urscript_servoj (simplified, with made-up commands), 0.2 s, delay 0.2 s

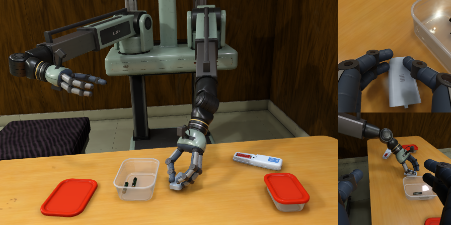R joints 33 84 184 73 -106 -16, 613 -271 265, 24 94 -26, 97 -23 8, 91, tips 0 -57 146, 12 51 147, -12 51 147. L joints -10 73 219 36 -33 31, 799 -41 34, 60 -43 -67, -67 -73 -13, 16, tips 0 21 144, 12 -10 144, -12 -15 145. Torso joints 421. Camera 1558 -99 536, -93 5 -37, 7 100 -4
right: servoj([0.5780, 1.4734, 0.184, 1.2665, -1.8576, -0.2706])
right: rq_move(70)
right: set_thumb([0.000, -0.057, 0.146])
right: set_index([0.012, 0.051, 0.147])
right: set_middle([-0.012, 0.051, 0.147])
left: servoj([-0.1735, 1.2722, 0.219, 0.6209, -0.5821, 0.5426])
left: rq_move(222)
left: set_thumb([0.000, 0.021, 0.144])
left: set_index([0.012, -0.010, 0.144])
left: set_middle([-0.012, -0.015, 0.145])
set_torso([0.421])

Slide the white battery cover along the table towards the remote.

right: servoj([0.4397, 1.4712, 0.204, 1.0768, -1.8363, -0.3948])
right: rq_move(106)
right: set_thumb([0.000, -0.046, 0.146])
right: set_index([0.012, 0.042, 0.146])
right: set_middle([-0.012, 0.042, 0.146])
left: servoj([-0.0725, 1.2757, 0.205, 0.8550, -0.8770, 0.0606])
left: rq_move(216)
left: set_thumb([0.000, 0.022, 0.144])
left: set_index([0.012, -0.017, 0.146])
left: set_middle([-0.012, -0.017, 0.146])
